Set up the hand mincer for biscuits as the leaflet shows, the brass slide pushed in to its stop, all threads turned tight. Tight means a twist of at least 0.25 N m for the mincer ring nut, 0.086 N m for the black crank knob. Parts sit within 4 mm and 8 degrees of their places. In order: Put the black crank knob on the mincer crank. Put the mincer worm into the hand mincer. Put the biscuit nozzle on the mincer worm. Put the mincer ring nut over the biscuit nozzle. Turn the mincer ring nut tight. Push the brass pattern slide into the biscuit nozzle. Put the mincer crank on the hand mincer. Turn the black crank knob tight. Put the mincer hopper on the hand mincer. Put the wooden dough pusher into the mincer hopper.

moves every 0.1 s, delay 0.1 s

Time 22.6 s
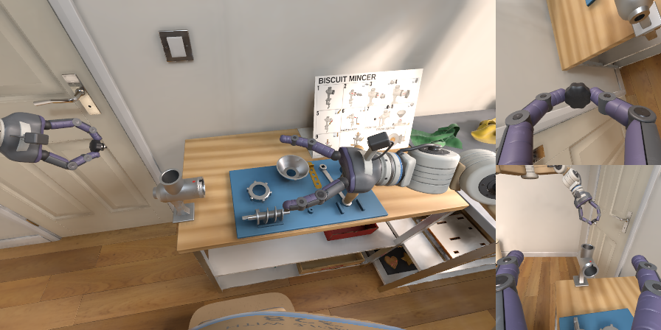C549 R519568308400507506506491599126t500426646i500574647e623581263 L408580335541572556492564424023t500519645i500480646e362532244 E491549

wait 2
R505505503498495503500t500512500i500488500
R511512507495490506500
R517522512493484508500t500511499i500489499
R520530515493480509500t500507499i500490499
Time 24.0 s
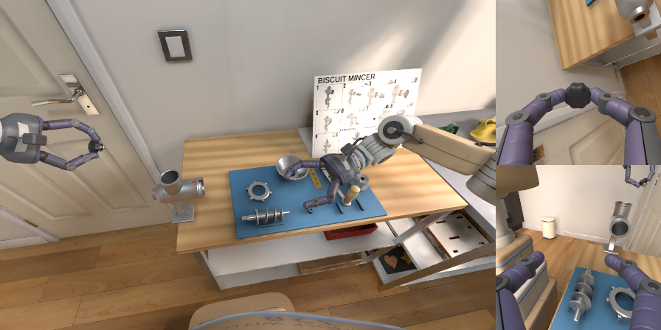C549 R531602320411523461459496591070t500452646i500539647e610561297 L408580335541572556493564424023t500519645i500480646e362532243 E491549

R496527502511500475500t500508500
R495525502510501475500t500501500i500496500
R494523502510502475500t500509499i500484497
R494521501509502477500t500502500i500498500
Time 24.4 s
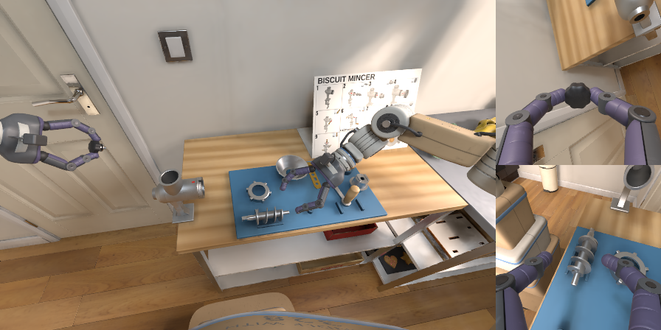C549 R530615321426558466457498590058t500461646i500535647e609558299 L408580335541572556492564423023t500519645i500480646e362532243 E491549

R495517500508502481500t500503500i500503500
R497512500506502486500
R499506500503501492500
hold
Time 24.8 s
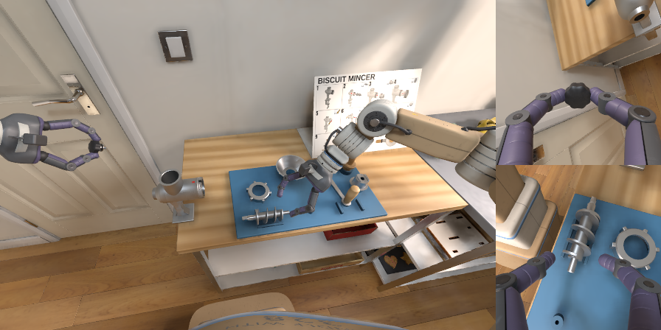C549 R529624322444579475459500591052t500464646i500533646e605557302 L408580335541572556493564423023t500519645i500480646e363532243 E491549

R501499499500500499500
R501499499
R500499499
R496504497
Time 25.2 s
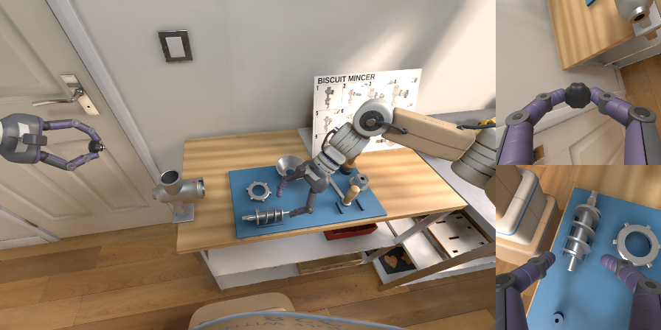C549 R528624323446581476459500591054t500464646i500535646e604557302 L408580335541572556492564424023t500519645i500480646e362532243 E491549

R492510495
R488515493
R487517493501500500500t500503500i500497500
R489515494t500505500i500495500
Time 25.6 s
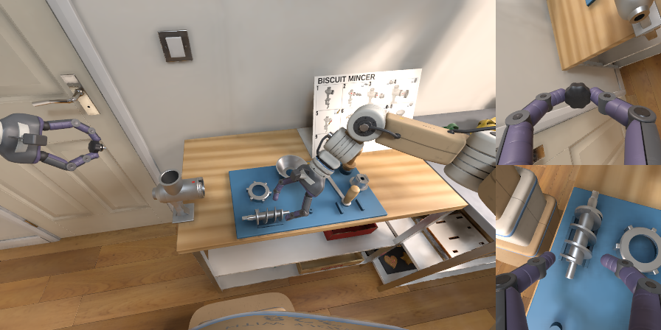C549 R525628321446581476459501591054t500464646i500535646e602560303 L408580335541572556493564423023t500519645i500480646e362532243 E491549

R492512495
R496507497t500505500i500496500
R498503498t500505500i500496500
Rt500505500i500496500
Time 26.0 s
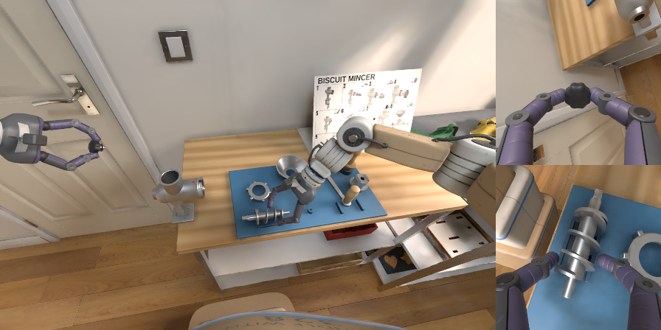C549 R522634320447581476459500591044t500469646i500530646e599563303 L408580335541572556493564424023t500519645i500480646e363532243 E491549

Rt500501500i500496500
Rt500499500i500496500
Ri500496500
Ri500496500
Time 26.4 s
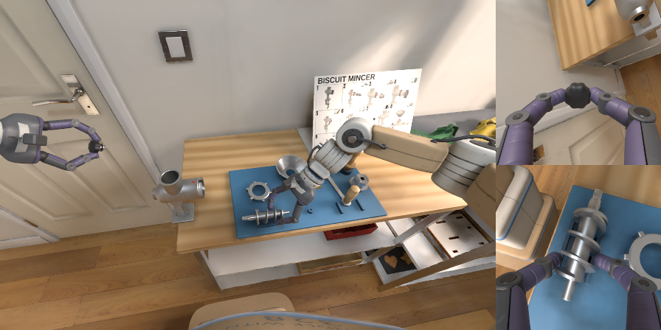C549 R521634320447581476459500591037t500472646i500526646e599563303 L408580335541572556493564424023t500519645i500480646e363532243 E491549

Ri500499500
Rt500509498i500489497
Rt500519494i500475490
Rt500526490i500464482
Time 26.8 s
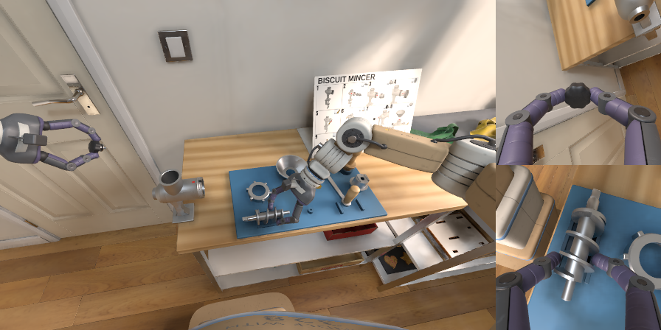C549 R521634320447581476459500591035t500472646i500524646e599563303 L408580335541572556493564423023t500519645i500480646e363532243 E491549

Rt500518493i500470486
Rt500514495i500472487
R501497499t500509497i500486494
R501491500t500504499i500492498
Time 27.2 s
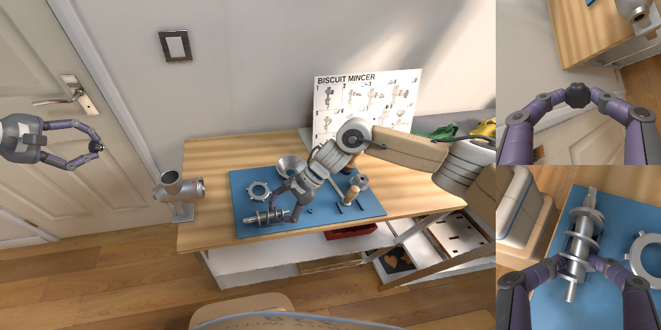C549 R521634319447581476459500591020t500480644i500517644e599563303 L408580335541572556493564424023t500519645i500480646e362532243 E491549

R501484500
R500477499t500508498i500487496
R501472498t500511497i500483494
R501474499t500514496i500480492
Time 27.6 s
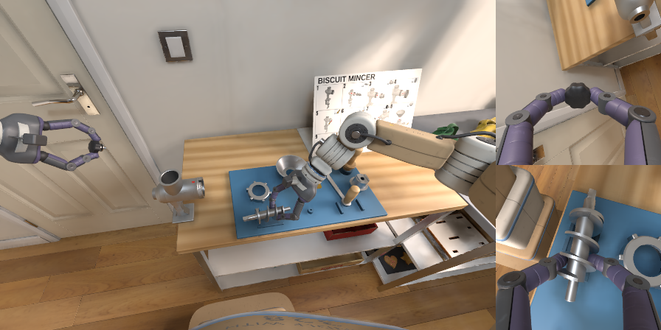C549 R521629319447581477459500591021t500480644i500518645e600561303 L408580335541572556492564423023t500519645i500480646e362532243 E491549

R501480499t500516494i500476489e501488504
R501488499t500518493i500472487
Rt500520491i500469484
Rt500521491i500468483
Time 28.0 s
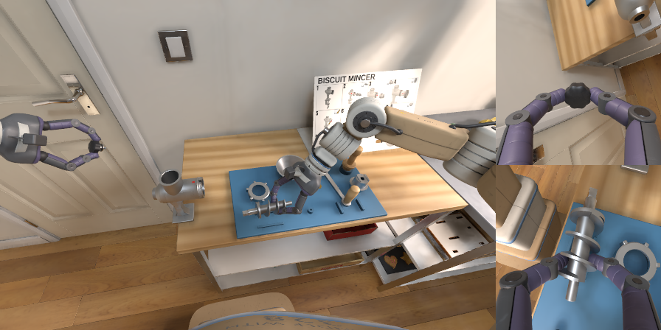C549 R522622320447581477459500591020t500481644i500518645e601557304 L408580335541572556493564424023t500519645i500480646e362532243 E491549

Rt500523490i500466482
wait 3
R500497498
hold
hold
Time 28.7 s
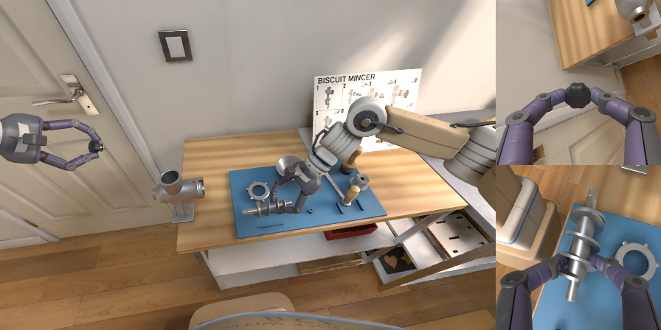C549 R521621319447581476459500591019t500481644i500517645e601557304 L408580335541572556492564424023t500519645i500480646e362532243 E491549

hold
R492493504501500501500
R481488510502500502500
R470483517503502502500
R464479522504504501500
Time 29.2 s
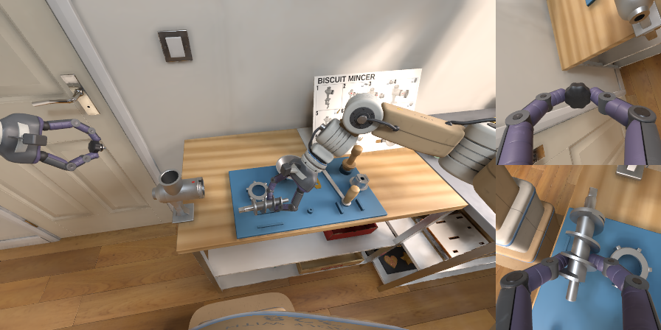C549 R518619321446581477459498591019t500481644i500517645e598556305 L408580335541572556492564424023t500519645i500480646e362532243 E491549

R461476523505505500500
R460477520505505500500
R462485510
R465493500502502500500
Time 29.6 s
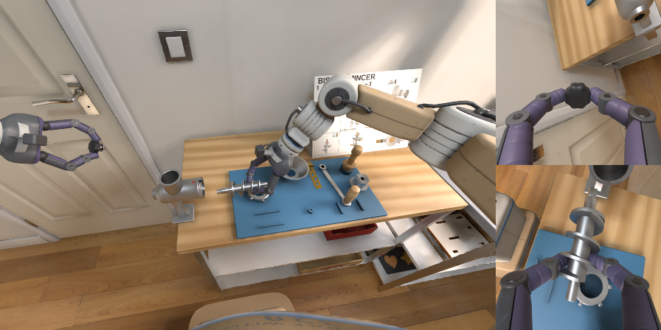C549 R502611331445582485465493593019t500481644i500517645e585552311 L408580335541572556493564423023t500519645i500480646e363532243 E491549

R471497495
R477497494
R488498496
R497498498500500501500
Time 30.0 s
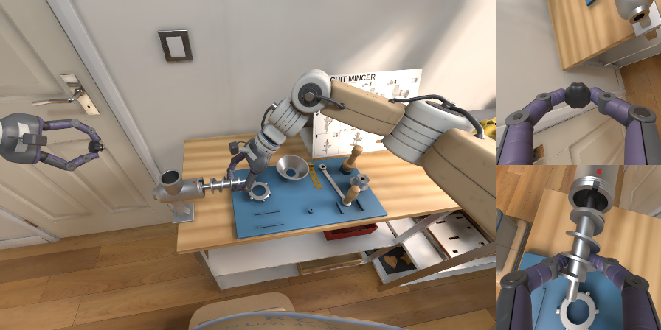C549 R489610330445583487466492594019t500481644i500517645e574551312 L408580335541572556493564423023t500519645i500480646e363532243 E491549

hold
hold
hold
hold
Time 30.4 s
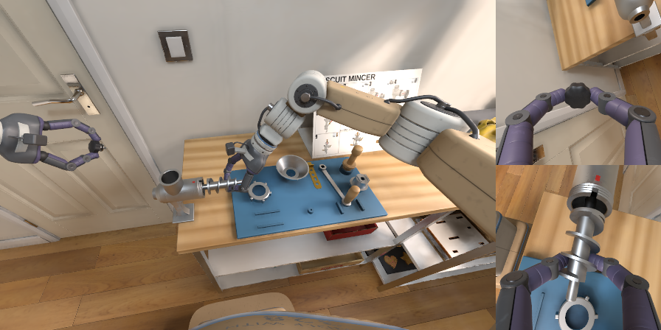C549 R488610330445582487466492594019t500481644i500517645e573551312 L408580335541572556492564424023t500519645i500480646e363532243 E491549

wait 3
R499497498
R493497496501501500500
R488498495
R484498495
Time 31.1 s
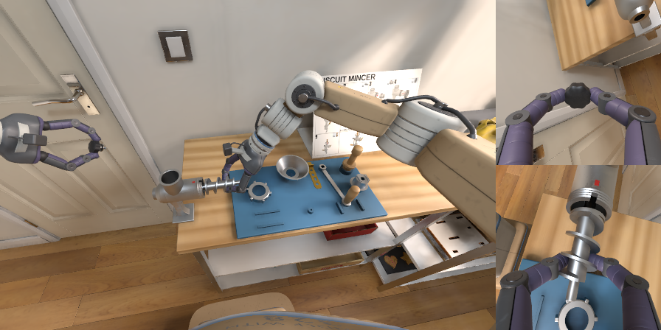C549 R485610329445583488467491594019t500481644i500517645e572551312 L408580335541572556493564423023t500519645i500480646e363532243 E491549

R484498496
R483497496
R484497496
R485497496
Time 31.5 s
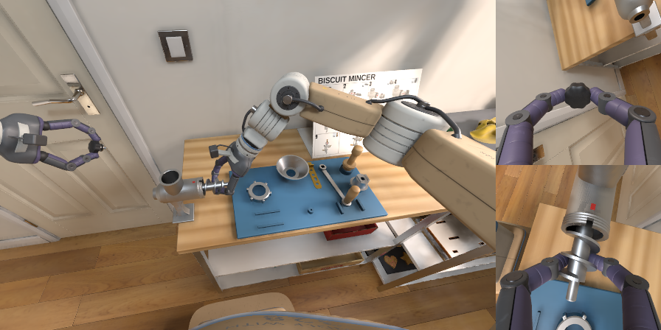C549 R478610328445583488467491594019t500481644i500517645e566551312 L408580335541572556493564423023t500519645i500480646e363532243 E491549

R488497497
hold
R500498499
hold
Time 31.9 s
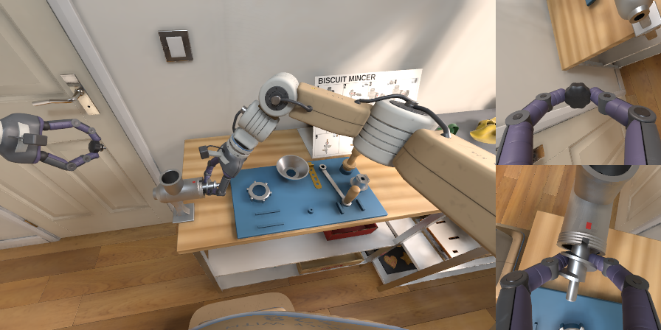C549 R474610328445583489467491594019t500481644i500517645e561551312 L408580335541572556493564424023t500519645i500480646e363532243 E491549

hold
R501498498t500512496i500481493
Rt500501500i500499500
Rt500498500i500502500
Rt500496500i500504500
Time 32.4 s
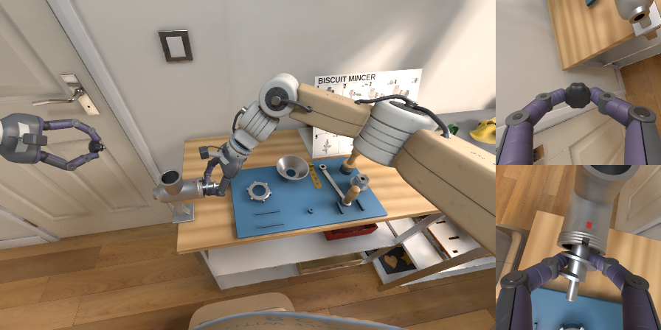C549 R474610328445583489467491594021t500481645i500518646e561551312 L408580335541572556493564424023t500519645i500480646e363532243 E491549

Rt500488500i500511499
Rt500481501i500519500
Rt500480501i500520500
Rt500491501i500519501
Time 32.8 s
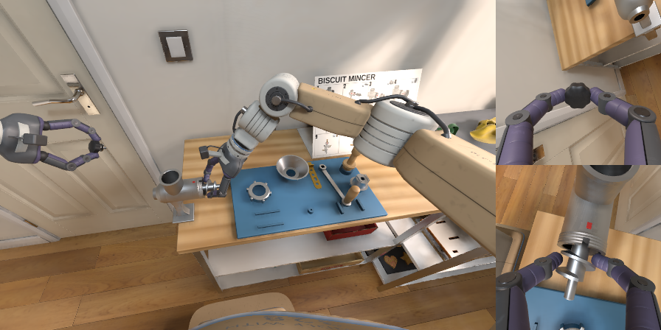C549 R474610328445583489467491594039t500470645i500525645e561551312 L408580335541572556493564424023t500519645i500480646e363532243 E491549

Rt500500501i500517500
R499499499t500504500i500512501
Ri500498501
Ri500493501
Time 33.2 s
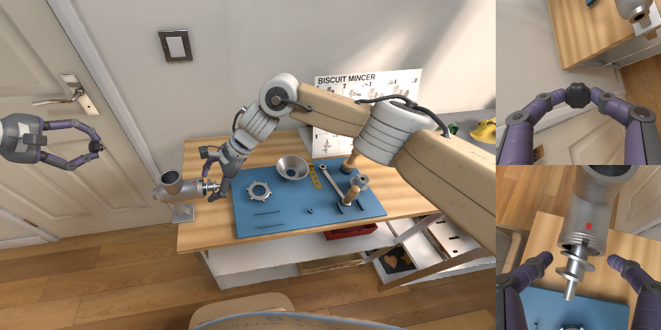C549 R474610328445583489467491594065t500462646i500544646e561551312 L408581335541572556493564423023t500519645i500480646e363532243 E491549

Ri500492500
Ri500495500
hold
hold
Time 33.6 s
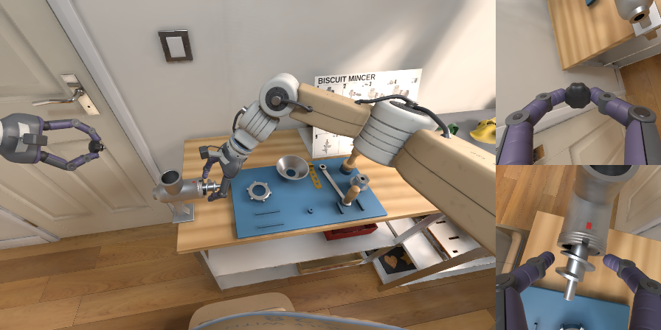C549 R474610328445583489467491594057t500463646i500537646e561551312 L408580335541572556493564424023t500519645i500480646e363532243 E491549

R508498500
R520497502
R532496503
R540496503
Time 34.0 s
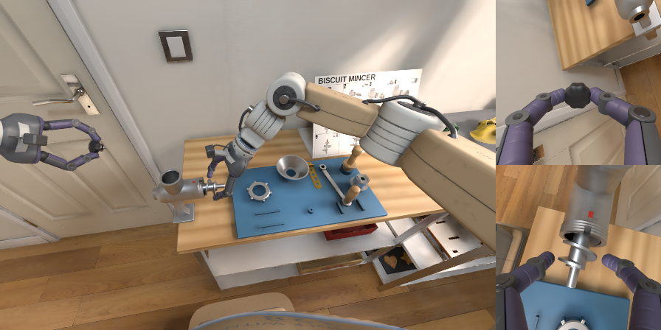C549 R479610329445583489467491594056t500463646i500536647e564551312 L408580335541572556493564424023t500519645i500480646e363532243 E491549

R538499495
R525503482
R511505476
R499504481
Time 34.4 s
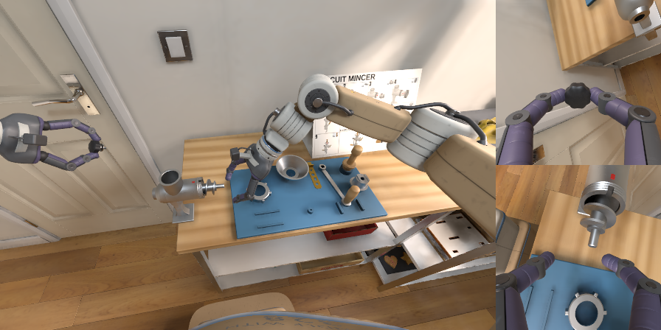C549 R491610325445583489467491594056t500463646i500536647e577554312 L408580335541572556492564424023t500519645i500480646e362532243 E491549

R492501489
R488499494
R485498496
R480499494
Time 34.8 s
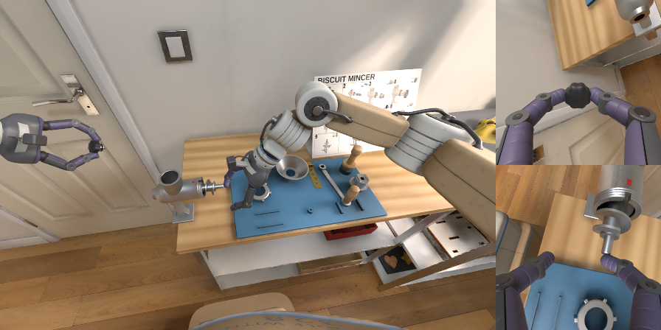C549 R489611322445583489468491594054t500463646i500534646e577556311 L408580335541572556492564423023t500519645i500480646e362532243 E491549

R481499495
R481498496
R482498496
R482498496
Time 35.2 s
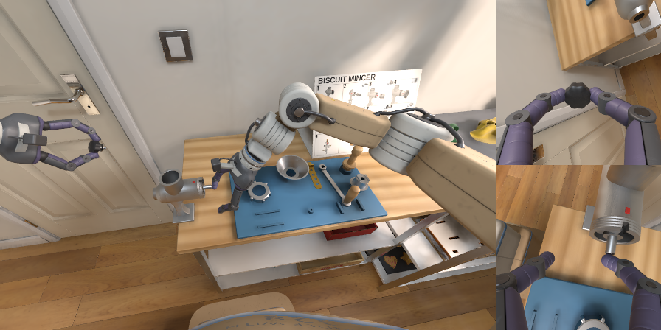C549 R481612320445583489467491594056t500463646i500536646e570556311 L408580335541572556493564423023t500519645i500480646e363532243 E491549

R487498496
R493498497
hold
hold
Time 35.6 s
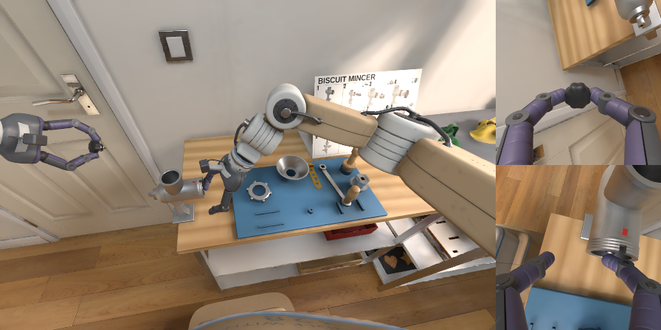C549 R475612319445583489467491594056t500463646i500536647e565556311 L408580335541572556493564423023t500519645i500480646e363532243 E491549

hold
R512495501e511495502
R525492503500501501500t500499500i500501500
R538489508497505501500
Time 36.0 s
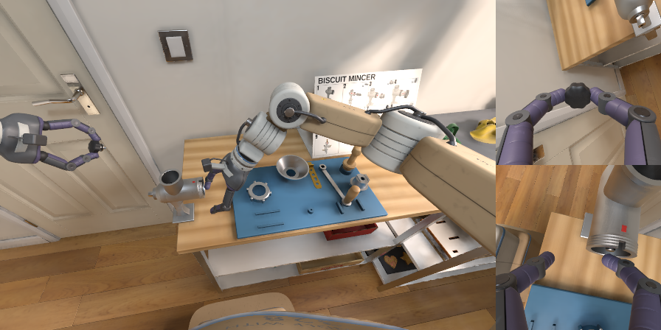C549 R478610319445583489467491594056t500463646i500536647e566555312 L408580335541572556493564424023t500519645i500480646e363532243 E491549

R545487511494509502500
R548485514492512503500
R548486514491514504500
R549487515491515503500
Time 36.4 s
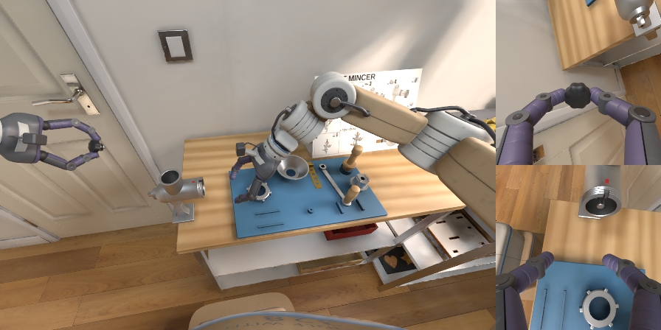C549 R495605325440580490481498598058t500463646i500537647e583555311 L408580335541572556492564424023t500519645i500480646e363532243 E491549

R551488515492515502500
R553490514492515501500
R553493513493514501500
R554496512494513500500
